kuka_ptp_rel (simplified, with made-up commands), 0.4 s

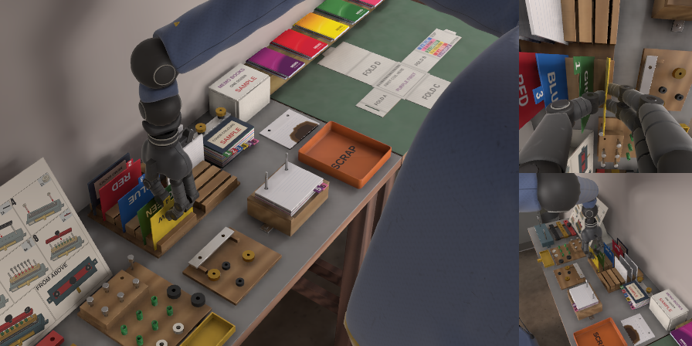R joints 89 5 -113 86 -66 0 -26, 732 128 893, -1 0 -100, -95 -30 1, 0, tips 0 -9 176, 15 9 177, -15 8 178. Torso joints 848. Base. Camera -295 657 2028, 59 -44 -67, -59 -81 0

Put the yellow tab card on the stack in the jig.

PTP_REL {A1 4.25, A2 1.10, A3 2.38, A4 3.27, A5 -2.76, A6 2.96, A7 2.38}
GRIP(0.4)
SET_torso({t1 -1.2})
